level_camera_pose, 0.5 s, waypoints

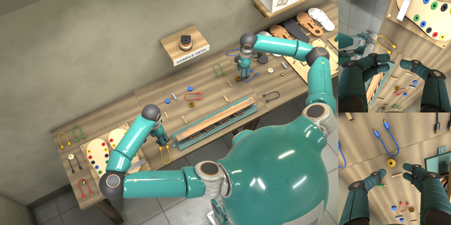R 281 1393 951, 1 100 -1, 22 -1 -98, 37, tips 0 -27 146, 12 26 147, -12 26 146. L -129 1332 577, 0 100 0, -77 0 64, 19, tips 0 19 129, 12 -17 131, -12 -17 131. Base. Camera 1475, -5 88 47, 100 6 0
R570848488501600499522499402037t500500500i500500500m500500500 L468833394500600500423500564019t500500500i500500500m500500500 B500500500

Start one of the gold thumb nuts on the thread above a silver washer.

R569854490501600500509500400037t500499499i500501499
